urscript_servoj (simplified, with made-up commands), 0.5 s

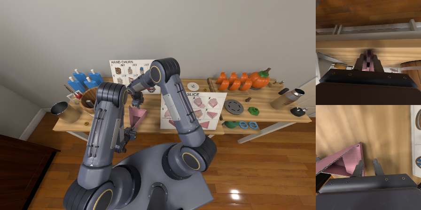R joints -21 61 -6 83 -24 42 159, 529 -38 71, 5 -2 -100, 84 -54 5, 30. L joints -35 76 -27 138 -11 -68 5, 373 56 27, 60 -37 -71, 53 85 0, 27. Torso joints 558. Base. Camera 40 -24 780, 52 -18 -83, -33 -94 0
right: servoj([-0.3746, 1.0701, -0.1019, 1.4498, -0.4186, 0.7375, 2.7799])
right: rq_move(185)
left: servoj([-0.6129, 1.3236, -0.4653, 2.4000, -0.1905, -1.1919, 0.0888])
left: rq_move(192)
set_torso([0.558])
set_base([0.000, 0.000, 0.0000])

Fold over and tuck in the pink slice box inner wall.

right: servoj([-0.4479, 1.0901, -0.2047, 1.4527, -0.3178, 0.6944, 2.7256])
right: rq_move(172)
left: servoj([-0.6132, 1.3212, -0.4662, 2.3933, -0.1902, -1.1772, 0.0929])
left: rq_move(203)
set_base([0.000, 0.000, -0.0006])
